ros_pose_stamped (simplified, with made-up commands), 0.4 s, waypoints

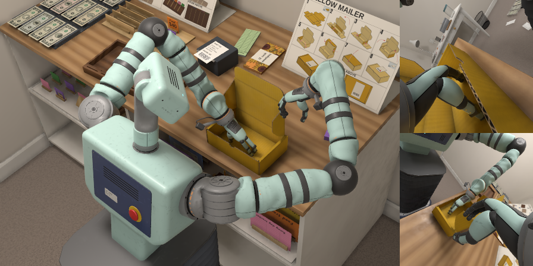R 497 -169 1026, -3 -6 -100, -24 97 -5, 42, tips 13 12 104, 17 67 105, 3 66 105. L 453 3 812, 21 -1 -98, 0 100 -1, 81, tips 11 7 104, 16 -87 105, 3 -85 104. Base. Camera -508 -832 2230, 47 50 -72, 67 -74 -8
right_pose: {position: {x: 0.4972, y: -0.1692, z: 1.0256}, orientation: {x: 0.119, y: -0.992, z: 0.027, w: 0.017}}
right_gripper: {position: 0.0422}
right_thumb: {thumb_x: 0.0125, thumb_y: 0.0120, thumb_z: 0.1040}
right_index: {index_x: 0.0173, index_y: 0.0671, index_z: 0.1049}
right_middle: {middle_x: 0.0034, middle_y: 0.0665, middle_z: 0.1052}
left_pose: {position: {x: 0.4529, y: 0.0025, z: 0.8121}, orientation: {x: 0.002, y: 0.995, z: -0.006, w: 0.103}}
left_gripper: {position: 0.0806}
left_thumb: {thumb_x: 0.0110, thumb_y: 0.0074, thumb_z: 0.1041}
left_index: {index_x: 0.0163, index_y: -0.0867, index_z: 0.1050}
left_middle: {middle_x: 0.0030, middle_y: -0.0850, middle_z: 0.1045}
base: {forward: 0.0000, left: 0.0000, turn_left: 0.000}

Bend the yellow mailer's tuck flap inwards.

right_pose: {position: {x: 0.5008, y: -0.1556, z: 1.0496}, orientation: {x: 0.216, y: -0.967, z: 0.127, w: -0.040}}
right_gripper: {position: 0.0441}
right_thumb: {thumb_x: 0.0125, thumb_y: 0.0110, thumb_z: 0.1041}
right_index: {index_x: 0.0173, index_y: 0.0680, index_z: 0.1049}
right_middle: {middle_x: 0.0034, middle_y: 0.0675, middle_z: 0.1052}
left_pose: {position: {x: 0.4534, y: 0.0039, z: 0.8039}, orientation: {x: 0.003, y: 0.995, z: -0.001, w: 0.101}}
left_gripper: {position: 0.0773}
left_thumb: {thumb_x: 0.0130, thumb_y: 0.0054, thumb_z: 0.1051}
left_index: {index_x: 0.0173, index_y: -0.0848, index_z: 0.1059}
left_middle: {middle_x: 0.0037, middle_y: -0.0845, middle_z: 0.1050}
base: {forward: 0.0002, left: 0.0000, turn_left: 0.000}
